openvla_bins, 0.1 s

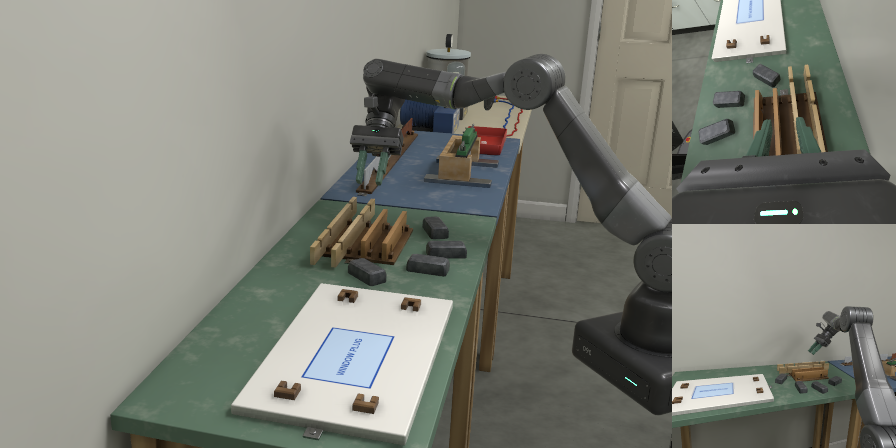R 74 -102 1765, -20 92 -35, -96 -10 27, 34. Base. Camera 673, 1 -94 -35

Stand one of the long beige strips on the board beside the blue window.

124 136 134 128 128 128 79 128 128 128
